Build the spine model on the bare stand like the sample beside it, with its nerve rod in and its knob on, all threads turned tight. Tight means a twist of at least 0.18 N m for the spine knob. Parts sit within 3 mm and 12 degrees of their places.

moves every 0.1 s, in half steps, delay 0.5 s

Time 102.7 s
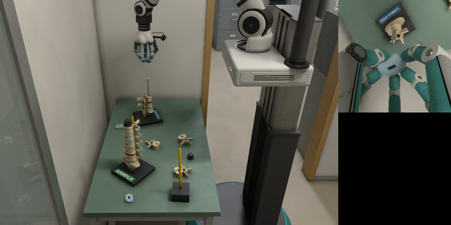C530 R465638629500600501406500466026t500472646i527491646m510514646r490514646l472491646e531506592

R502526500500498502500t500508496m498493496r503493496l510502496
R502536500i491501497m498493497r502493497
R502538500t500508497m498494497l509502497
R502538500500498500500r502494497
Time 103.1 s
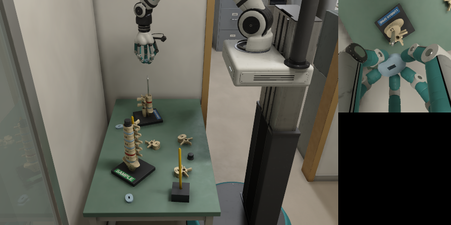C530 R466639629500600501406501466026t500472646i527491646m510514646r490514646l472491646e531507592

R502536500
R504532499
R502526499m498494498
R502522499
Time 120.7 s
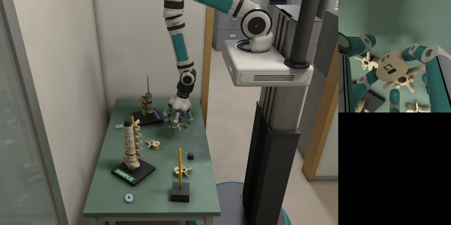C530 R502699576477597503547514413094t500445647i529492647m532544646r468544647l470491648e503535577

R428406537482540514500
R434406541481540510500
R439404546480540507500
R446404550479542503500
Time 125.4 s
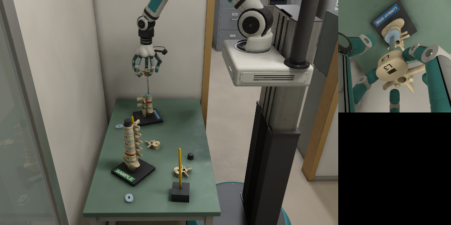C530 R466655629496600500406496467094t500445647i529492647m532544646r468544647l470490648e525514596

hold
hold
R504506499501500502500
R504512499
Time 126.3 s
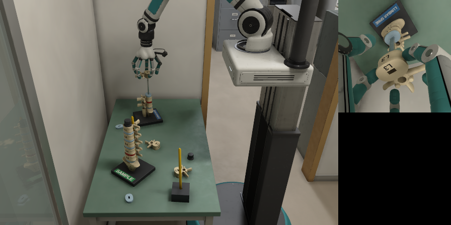C530 R466658629496600500406496467094t500445647i529492647m532544646r468544647l470490648e524515597

R502518500
R502518500500500502500
R502518499499500506500
R504514499495500513500
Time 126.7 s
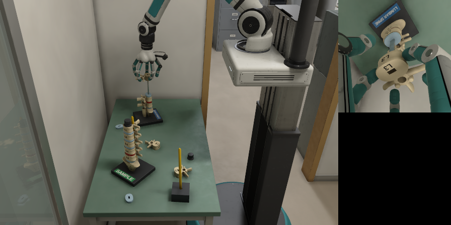C530 R466662629495600500406496467094t500445647i529492647m532544646r468544647l470490648e522518598

R506512500493500519500
R506510500493500521500
R506510501493500519500
R504508499494498517500
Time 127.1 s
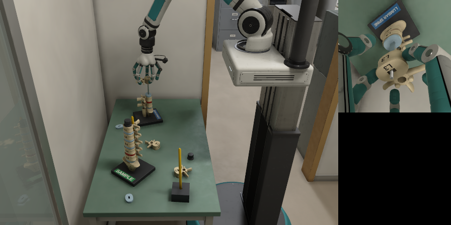C530 R466666629495600500406495467094t500445647i529492647m532544646r468544647l470490648e520520599

R504508499494498515500
R506508500495500513500
R504508499495500513500
R504508499494500515500
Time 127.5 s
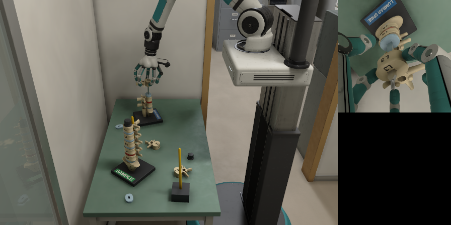C530 R466669629483598496407483468094t500445647i529491647m532544646r468544647l470490648e522521602

R506508500496500515500
R506510500496500515500
R504510499493498519500
R506514500490498522500
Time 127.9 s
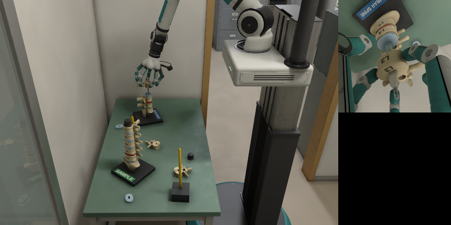C530 R466671629472596492410471468094t500445647i529491647m532544646r468544647l470490648e523522606

R506516501489500526500
R506518501491500529500
R506518501491498527500
R504520501494498517500
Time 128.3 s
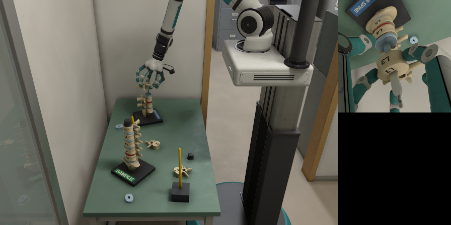C530 R467674629462592489413460469094t500445647i529492647m532544646r468544647l470491648e524524609

R502520499
R502516499
R500512498
hold
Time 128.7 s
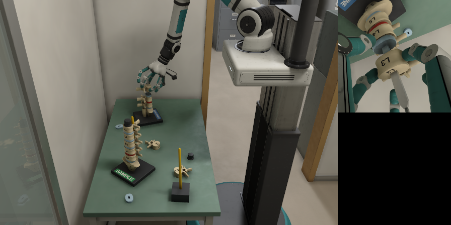C530 R467677629446582482423443472094t500445647i529491647m532544646r468544647l470490648e526530617

hold
hold
Ri510497500l490497500
Ri509497499
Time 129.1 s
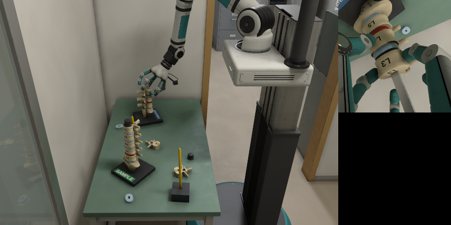C530 R467681630440578480427437473094t500445647i529491647m532544646r468544647l470490648e526535621

Ri507498498l491497499
Ri510497500l490497500
Ri512496500l489497499
Ri512496501
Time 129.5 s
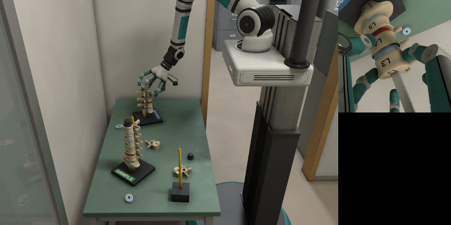C530 R467682630440578480427437473094t500445647i529491647m532544646r468544647l470490648e525536621

hold
hold
Ri501499500
hold
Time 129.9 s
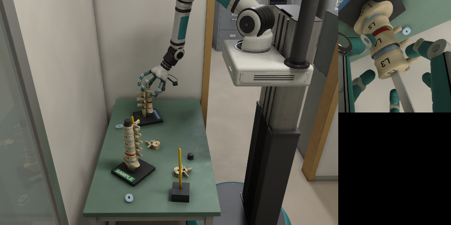C530 R467682630440578480427437473094t500445647i536489646m532544646r468544647l462487647e525536621

hold
R512486503t500504500i497501500m498497500r502497500l503501500
R523472506t500505500i495501500m496494500r503496500l505502500
R527456509502500500500t500505500m497496500r503496500
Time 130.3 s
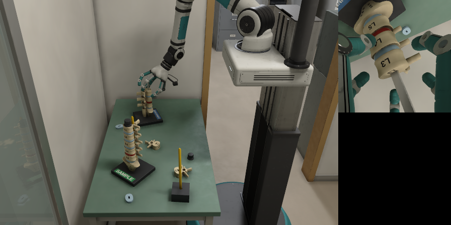C530 R467682630440578480427437473094t500445647i548485647m532544646r468544647l452484647e525536621

R525442508506498500500t500505500i496501500m497496500r503496500
R505426505513492499500t500505500m497496500r503496500l502501500
R484412500519488497500t500502500m499499500r501499500l502501500
R469398494526486496500t500508498i489504498m493491498r506491498l511504498
R464388489532484498500t500502500i500501500m499499500r501499500l501500500
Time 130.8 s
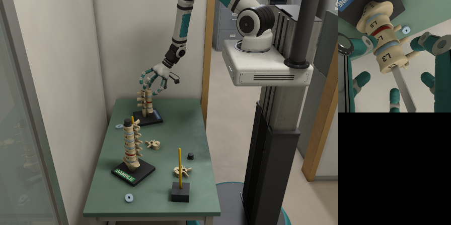C530 R469680630440578480427437473089t500448647i547485647m531542647r469542647l454485647e527534621

R461382482535482499500t500501500i501500500m499499500r501499500
R460382479537480499500l495498501
R457384474539480502500
R448392470540476504500
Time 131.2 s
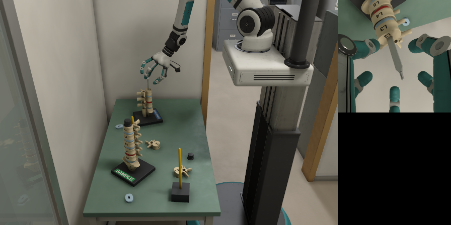C530 R470664632442580484428440464078t500453647i543486647m528538647r472538647l457486647e533520614

R431416462541468502500
R414448457542462498500
R408504458534458494500
R411554463527456490500
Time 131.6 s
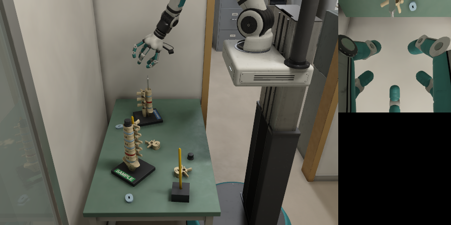C530 R460636629444583500435456438073t500456647i542487646m526536646r474536646l458486647e540502596

R426588468520460487500
R443604471517462484500
R461614474513464483500
R475618477513464483500
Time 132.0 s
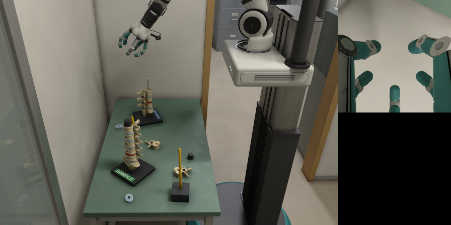C530 R444621620443581511454480414073t500455647i542487646m526536646r474536646l457486647e544496583

R488620481513462481500
R498622485512460478500
R505622487511458474500
R510618486509456471500
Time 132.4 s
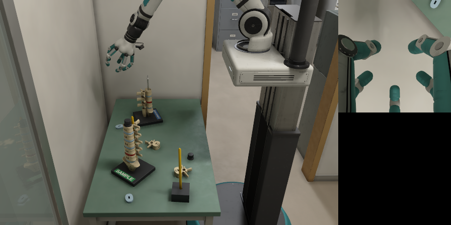C530 R429642613450586507482497402073t500455647i542487646m526536646r474536646l457486647e525509585

R510598486506462469500
R507578487503470466500
R503558488504478470500
R502548490505486474500
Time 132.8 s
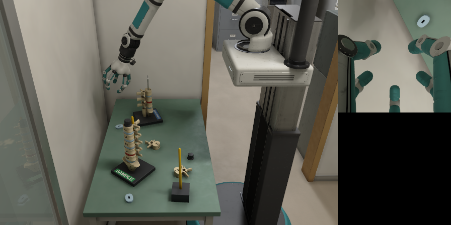C530 R426666609461592503507506400073t500455647i542487646m526536646r474536646l457486647e510527588

R503542495503492482500
R504540499501496488500
R502524499501498494500
hold
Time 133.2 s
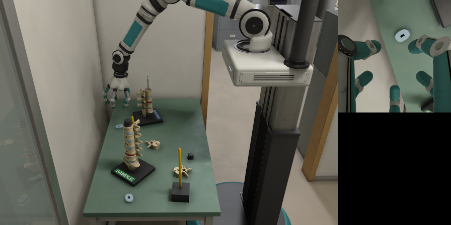C530 R428690606487599499539504408073t500455647i542487646m526536646r474536646l457486647e500547588

hold
hold
R502514500500502500500t500502500i499500500m499499500r501499500l502501500
R502534500500504500500t500505500i496501500m497496500r503496500l505502500
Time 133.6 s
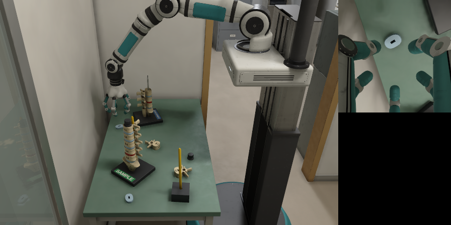C530 R429699605500600500544500410073t500455647i542487646m526536646r474536646l457486647e497561587

R502552500500504500500
R500558502500504502500t500505500i496501500r503496500l505502500
R501560502t500504500i496501500m498497500r502496500l504501500
R502558500500502500500t500503499i495501499m497496499r502496499l505502498
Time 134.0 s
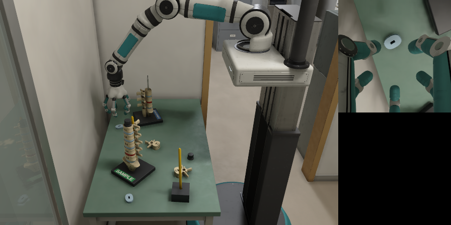C530 R429700605500600500544501410073t500455647i542487646m526536646r474536646l457486647e496562586

R502548500500502500500t500501500i499500500m500500501r500499500l501500500
R502538499i499500500m500499500r501499500l501500500
R502526500500500502500t500504499i496502499m498497499r503496499l505501499
R502520500t500500501i500500501m499499500r500500501l500500501
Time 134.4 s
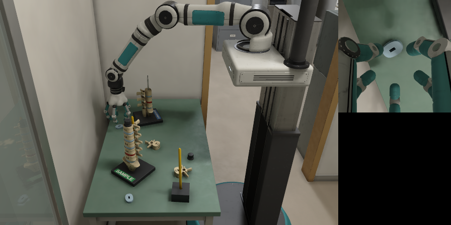C530 R428712605500600500542500409063t500461647i538488646m523532646r477532646l463488647e496572587

R502512500l499500500
R502508500t500498501m501501501r499502501
hold
hold
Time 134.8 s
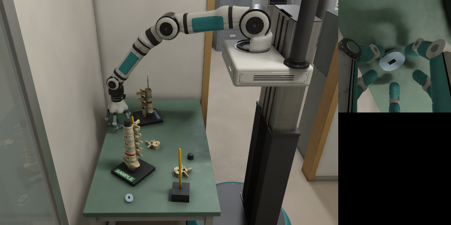C530 R429722605500600500541500409059t500463646i536488646m522530646r478530646l465489646e496584587

R502500499t500502500i498500500m499499500r501498500l501500500
R502498499t500506500i495501500m497496500r503496500l504501500
Rr503496500
Rt500506500i495501500m497496500r503496500l504501500
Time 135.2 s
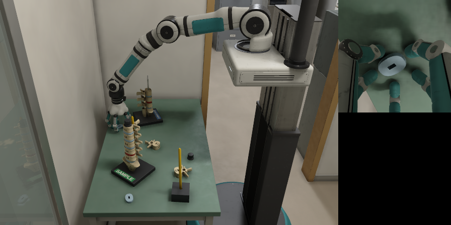C530 R428724605500600500541500409057t500464647i535489647m521530646r479529647l465489646e497588587

Rt500506500i495501500m497496500r503496500l504501500
Rt500506500i495501500m497496500r503496500l504501500
Rt500506500i495502500m497496500r503496500l504501500
Rt500506500i498501500m497496500r503496500l504502500
Rt500500499i500500499m497496500r503496500l499500500
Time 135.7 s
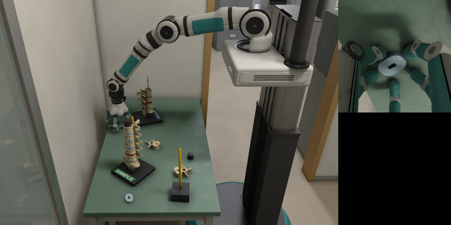C530 R428724605500600500541500409050t500468647i532490647m520527647r481527647l467489646e497588587

Rt500499499i500499500m497496500r503495500l499499500
Rm497496500r503495500
Rm497496500r500499500
Rm497496500
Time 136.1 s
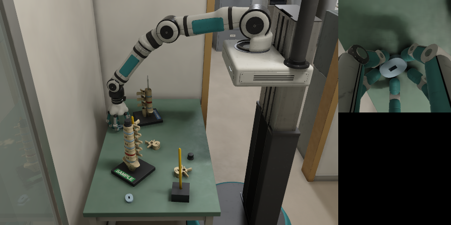C530 R428724605500600500541500409038t500474647i528491647m517523647r484522647l471491647e497587587

Rt500502499i497501499m499498499r502497498l503501499
Rt500505498i493503497m497495496r506493496l508502497
Rt500508496i488504495m494491494r508489494l512504495
Rt500509496i487504494m493490494r508489494l512504495
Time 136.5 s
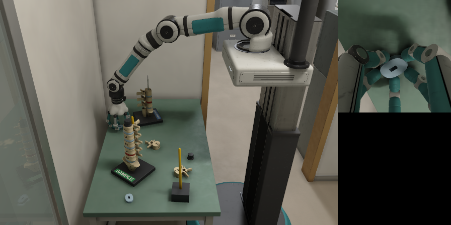C530 R428724605500600500541500409032t500474647i528491647m513519647r487518647l470491647e497587587

hold
R502496500i488504495
R502482500m494491495
R502466500
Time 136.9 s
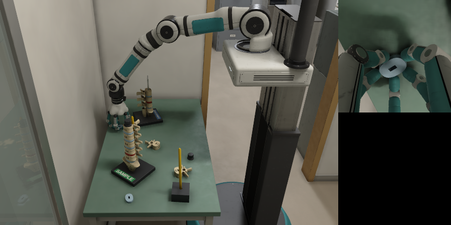C530 R428724605500600500541500409030t500474647i528491647m512517647r487518647l470490647e497588587

R499450504501504502500
R496442507502510507500
R490438514502522515500
R484436521504534524500
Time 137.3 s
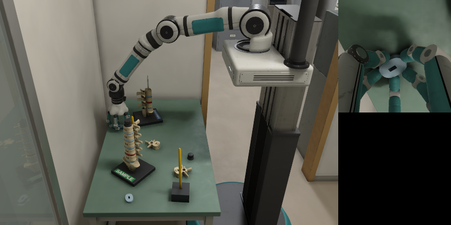C530 R428724605500600500541500409028t500475646i526491646m512516646r488516646l472491646e497587587

R482424530504542532500
R480412536503544536500
R483400541499544537500i488503495m495491495r506489494l512503495
R488390540497544534500
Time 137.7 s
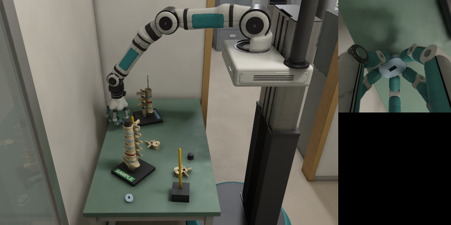C530 R428717605498600501539501408028t500475646i526491646m512516646r488516646l472491646e496576587

R493386542494542530500
R499384537492540525500
R506384534491538520500
R512382532488538515500
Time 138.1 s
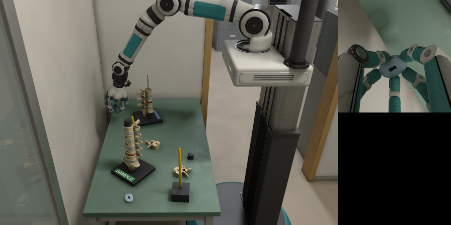C530 R424701611479598507512509401028t500475646i526491646m512516646r488516646l472491646e498557589

R523384531483538510500
R536388528480542505500
R558398525476546498500
R576410519474548489500
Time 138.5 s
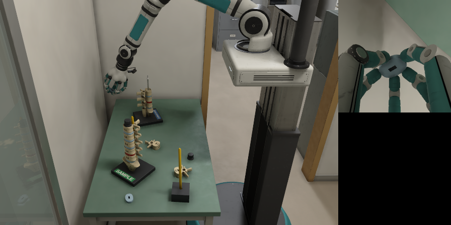C530 R421677620459590514478505403028t500475646i526491646m512516646r488516646l472491646e506537591

R592436513472546480500
R601462507472544472500
R598482505475540469500
R589494500479532470500
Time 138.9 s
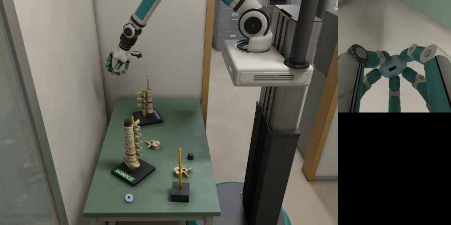C530 R425649628455587518446490416028t500475646i526491646m512516646r488516646l472491646e517519590

R577504499482526473500
R565510498486520476500t500509496r505489494l512502495
R550520498490514481500
R535526499493510486500
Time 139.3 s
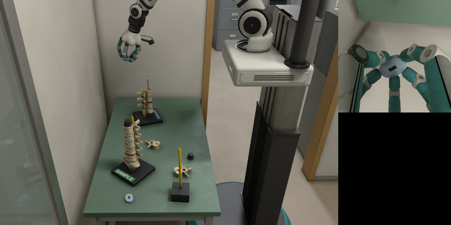C530 R444635630472595512419483443028t500475646i526491646m512516646r488516646l472491646e530507589

R521518499496506491500
R509506498
hold
R502498499
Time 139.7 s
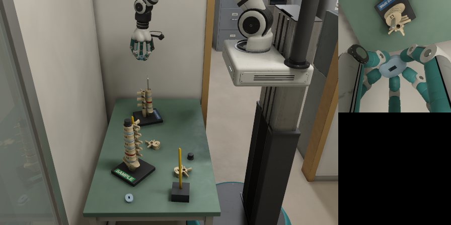C530 R460634630490599504408493462028t500475646i526491646m512516646r488516646l472491646e533505591

hold
hold
R502512500i489502495m497492496r505491495l511503495
R500526498t500508497i489502496m497493497r504491496l510503496
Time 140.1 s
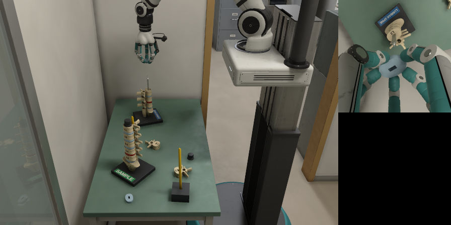C530 R466639630500600500405499468027t500475646i526491646m512516646r488516646l472490646e532507592

R500536498
R502538499501498502500i490502496r504492496
R502538499t500507497m497494497l509502497
R502536499500500500500
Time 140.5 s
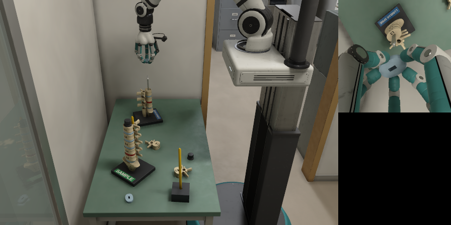C530 R466639630499600500405499468027t500475646i526491646m512516646r488516646l472490646e532507592

R502530500r503492496
R502526500m498494497
R502520500
R502518499
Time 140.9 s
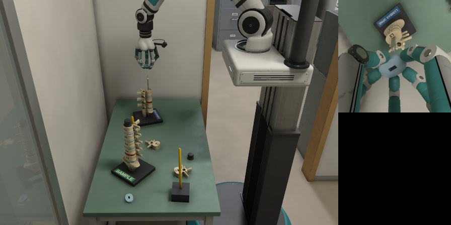C530 R466646629499600500405499468028t500474646i526491646m512516646r488516646l472491646e528510594

R502514499
R502510499
R502508500
R502506500
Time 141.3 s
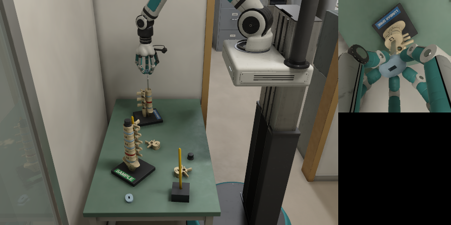C530 R466654629499600500405499467028t500474646i526491646m512516646r488516646l472490646e525514596

R502506500
R502506499
R502504499
hold
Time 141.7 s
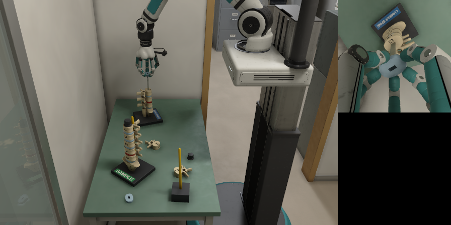C530 R466657629499600500405499468028t500474646i526491646m512516646r488516646l472490646e523516597

hold
R502504500
R502510499
R502512499
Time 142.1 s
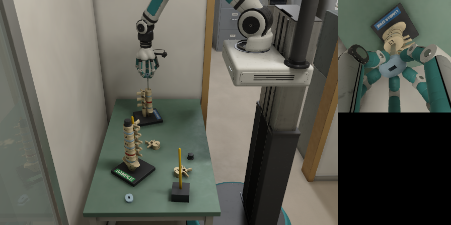C530 R466659629499600500405499468028t500474646i526491646m512516646r488516646l472490646e523517597

R502516499
R502524500
R502532500
R502538500
R502540500
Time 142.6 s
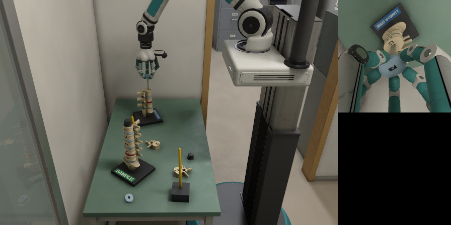C530 R466660629499600500405499468028t500474646i526491646m512516646r488516646l472490646e522518598

R502536499
R502532499m498495498r502493497l509501497
R502526499
R502520500
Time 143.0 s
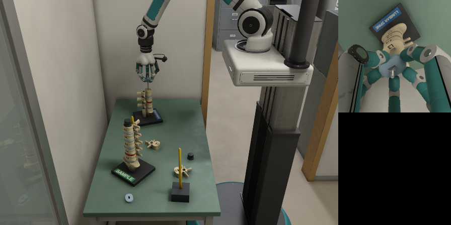C530 R466666629499600500405499467028t500474646i526491646m512516646r488516646l472490646e520521599

R502514500
R502510499
R502504499
hold
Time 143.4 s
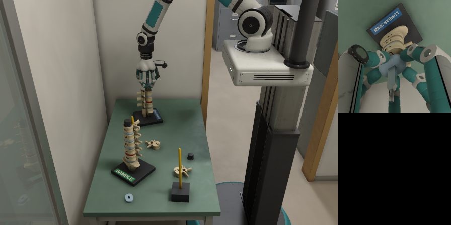C530 R466674629499600500405499468028t500474646i526491646m512516646r488516646l472490646e516527601

hold
Rt500504498i495501498m499497499r501496498l505501498
Rt500501500i499500500m500499500r500499500l501500500
Rt500499500i501500500m500501500r500501500l499500500
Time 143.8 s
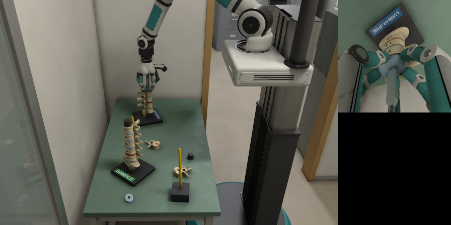C530 R466678629499600500405499468028t500474646i526491646m512516646r487516646l472490646e515530602

Rm501501500r499501500
Rt500499500i501500500l499500500
Rt500499500i501499500m501501500r499501500l499499500
Rt500495500i505498500m503504500r497504500l495498500
Rt500492500i508498500m507510500r493510500l492498500
Rt500489500i510497500m509513500r491513500l490497500
Rt500489500i511497500m510514500r491513500l489497500
Rt500488500i511497500m509512500r492512500l489497500
Rt500489500i512497500m508511500r493511500l488497500
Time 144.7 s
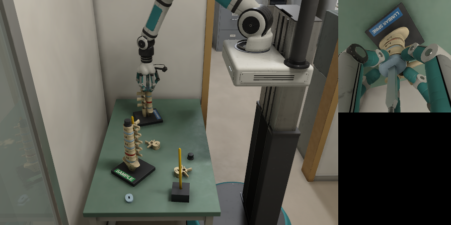C530 R466678629499600500405499468032t500472647i528490647m513518647r486518647l470490647e515530602

Rt500488500i512496500m507510500r493510500l488496500
Rt500491500i510497500m506509500r494509500l490497500
Ri505498500m504506500l495498500
hold
